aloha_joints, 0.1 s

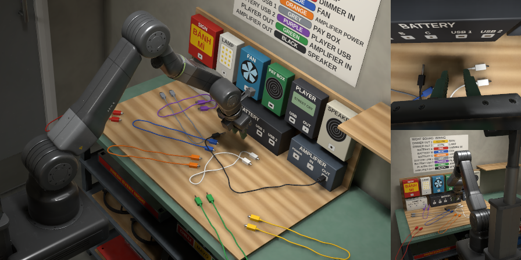R joints 1 52 74 6 29 -11, 722 -70 93, 43 4 -90, 9 -100 0, 28. Torso joints 484. Base. Camera -456 -1138 1357, 53 58 -63, 77 -63 7
[0.023, 0.899, 1.291, 0.098, 0.507, -0.188, 0.25, 0.484, 0.000, 0.000, 0.000]

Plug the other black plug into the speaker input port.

[-0.071, 0.885, 1.339, 0.032, 0.470, -0.061, 0.25, 0.484, 0.000, 0.000, 0.000]
